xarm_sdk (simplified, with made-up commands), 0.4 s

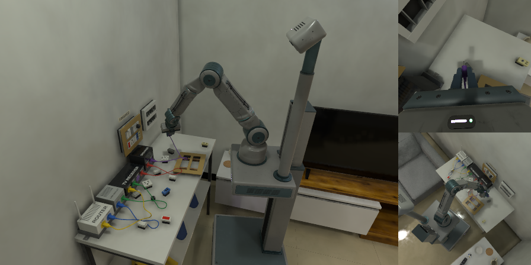R 558 -184 174, 23 -51 -83, -92 -40 0, 11. Camera 262 1116 961, 7 -86 -51, -100 -9 1
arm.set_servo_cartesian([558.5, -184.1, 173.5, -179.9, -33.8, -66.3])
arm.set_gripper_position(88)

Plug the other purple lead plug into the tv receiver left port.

arm.set_servo_cartesian([590.9, -106.1, 201.9, -179.5, -34.9, -50.2])
arm.set_gripper_position(4)
